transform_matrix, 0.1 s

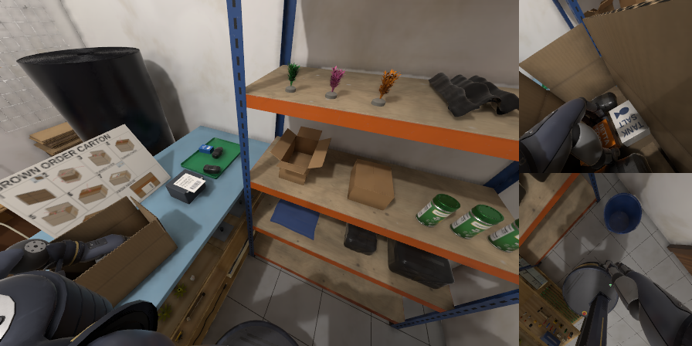R 90 -381 810, 3 88 -47, 6 -47 -88, 30, tips 56 104 74, 27 144 97, 4 153 102, -18 145 97, -40 122 85. L 209 495 806, -6 -16 -99, -95 32 0, 46, tips 16 -13 125, 20 -74 125, 4 -74 126, -12 -73 121, -28 -72 110. Base. Head 17 43. Camera 129 24 1400, 70 22 -68, 30 -96 0
right matrix: 0.998 0.060 0.034 0.090 -0.002 -0.469 0.883 -0.381 0.069 -0.881 -0.467 0.810; gripper: 0.030; thumb: 0.056 0.104 0.074; index: 0.027 0.144 0.097; middle: 0.004 0.153 0.102; ring: -0.018 0.145 0.097; little: -0.040 0.122 0.085
left matrix: -0.320 -0.946 -0.057 0.209 -0.933 0.325 -0.157 0.495 0.167 0.003 -0.986 0.806; gripper: 0.046; thumb: 0.016 -0.013 0.125; index: 0.020 -0.074 0.125; middle: 0.004 -0.074 0.126; ring: -0.012 -0.073 0.121; little: -0.028 -0.072 0.110
base: 0.000 0.000 0.000
head: 0.300 0.749

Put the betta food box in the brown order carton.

right matrix: 0.998 0.060 0.034 0.090 -0.002 -0.469 0.883 -0.381 0.069 -0.881 -0.468 0.810; gripper: 0.029; thumb: 0.056 0.104 0.075
left matrix: -0.321 -0.945 -0.058 0.209 -0.932 0.326 -0.157 0.494 0.167 0.003 -0.986 0.806; gripper: 0.049; thumb: 0.016 -0.011 0.125; index: 0.020 -0.077 0.125; middle: 0.004 -0.077 0.126; ring: -0.012 -0.076 0.121; little: -0.028 -0.076 0.110
head: 0.298 0.749
